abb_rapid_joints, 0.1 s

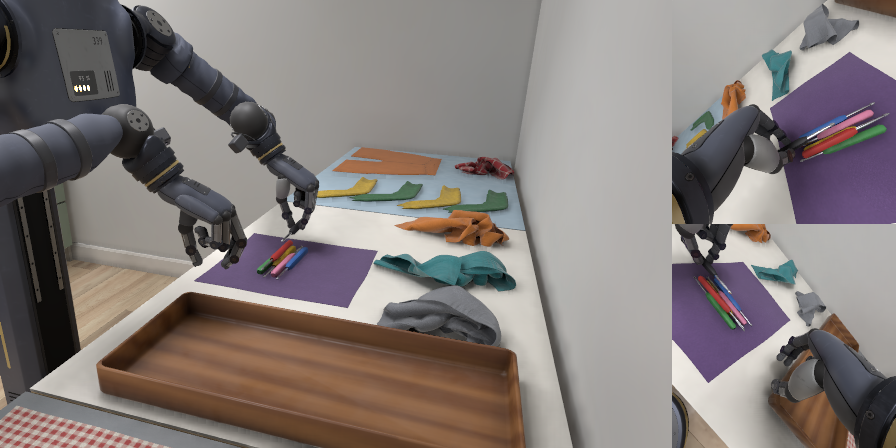R joints 48 51 -72 136 28 -78 61, 410 -119 83, 0 0 -100, 94 34 0, 29, tips 15 25 125, 24 70 125, 7 69 126, -10 40 66, -22 39 60. L joints 38 42 -62 127 18 -91 71, 454 142 59, 0 0 -100, -100 -7 0, 1, tips 16 -35 124, 17 -56 126, 6 -45 63, -10 -43 56, -22 -42 51. Torso joints 656. Base. Camera 781 -744 401, -25 91 -34, 96 28 4
T_ROB_R: MoveAbsJ [47.8,50.7,-72.1,135.6,28.4,-77.8,60.7], vmax, fine, tool0;
T_ROB_R: g_MoveTo 29.4;
T_ROB_R: Set_thumb [14.7,24.8,124.8];
T_ROB_R: Set_index [24.2,69.7,125.4];
T_ROB_R: Set_middle [6.8,68.8,125.6];
T_ROB_R: Set_ring [-9.7,40.4,65.7];
T_ROB_R: Set_little [-21.5,39.1,59.7];
T_ROB_L: MoveAbsJ [37.7,42.3,-61.7,127.1,18.2,-91.0,71.1], vmax, fine, tool0;
T_ROB_L: g_MoveTo 0.7;
T_ROB_L: Set_thumb [15.8,-34.9,124.0];
T_ROB_L: Set_index [16.7,-56.4,125.9];
T_ROB_L: Set_middle [6.5,-44.8,62.9];
T_ROB_L: Set_ring [-10.0,-43.1,55.6];
T_ROB_L: Set_little [-22.1,-42.1,50.8];
Set_torso [656.5];
Set_base [0.0,0.0,0.0];

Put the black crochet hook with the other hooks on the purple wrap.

T_ROB_R: g_MoveTo 29.7;
T_ROB_R: Set_thumb [14.9,25.3,124.8];
T_ROB_R: Set_index [24.1,69.7,125.4];
T_ROB_R: Set_middle [6.7,68.1,125.6];
T_ROB_R: Set_ring [-9.8,39.9,66.3];
T_ROB_R: Set_little [-21.3,39.1,59.8];
T_ROB_L: MoveAbsJ [38.7,37.1,-63.5,124.9,16.7,-92.1,69.9], vmax, fine, tool0;
T_ROB_L: g_MoveTo 0.0;
T_ROB_L: Set_thumb [17.4,-45.7,120.8];
T_ROB_L: Set_index [18.2,-45.2,122.0];
T_ROB_L: Set_middle [6.4,-44.9,63.4];
T_ROB_L: Set_ring [-10.1,-43.3,55.5];
T_ROB_L: Set_little [-21.5,-42.2,51.3];
